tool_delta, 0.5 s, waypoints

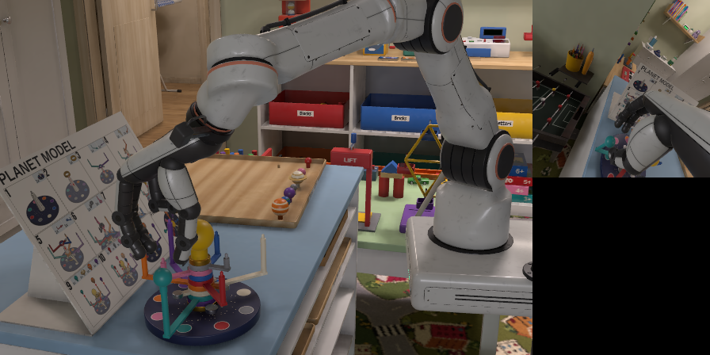R -159 405 861, 0 100 -1, -87 1 49, 43, tips 21 34 176, 34 99 178, 9 98 178, -14 57 94, -30 56 85. Base. Camera 590, -1 33 94, 100 2 0

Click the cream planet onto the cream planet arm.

R427519461500500500499t500500500i500500500m500500500r500500500l500500500 B500500500
